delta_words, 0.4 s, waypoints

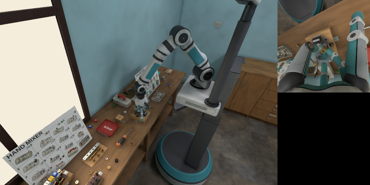R 38 837 880, 8 99 11, -96 4 29, 15, tips 0 -16 147, 100 -32 140, 10 11 147, -7 14 147, -102 -33 138. Base. Camera 958, 1 60 80, 100 -2 0

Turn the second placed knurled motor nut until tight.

R right 2 ccw 45 open 5t500497500i503499498m501502500r497500500l498500498
